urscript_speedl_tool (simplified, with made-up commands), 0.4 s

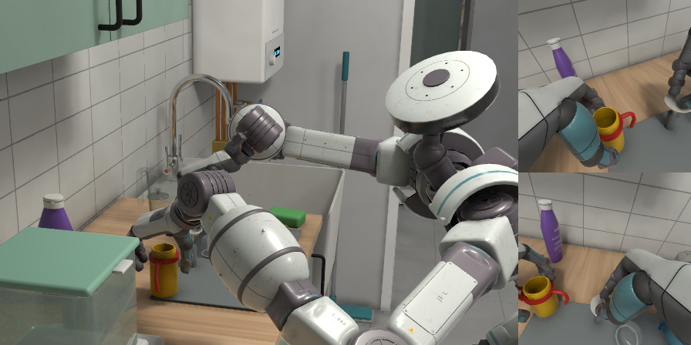R -139 592 1565, -14 92 -35, -92 1 39, 2, tips 22 41 154, 24 72 156, 9 54 93. L -186 631 1414, 4 94 35, 97 5 -23, 75, tips 21 -10 153, 30 -105 154, 6 -105 154. Base. Camera 712, 1 29 96, 100 -2 0

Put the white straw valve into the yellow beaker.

right: speedl(in_tool([0.001, 0.000, 0.000, 0.00, 0.00, 0.00]), a=5)
right: rq_move(255)
right: set_thumb([0.000, 0.016, -0.006])
right: set_index([0.003, -0.019, -0.008])
right: set_middle([0.000, -0.002, -0.010])
left: speedl(in_tool([-0.018, -0.001, 0.030, 0.09, 0.71, -0.20]), a=5)
left: rq_move(93)
left: set_thumb([0.000, 0.000, 0.000])
left: set_index([0.000, 0.000, 0.000])
left: set_middle([0.000, 0.000, 0.000])
set_base([0.000, 0.000, 0.000])
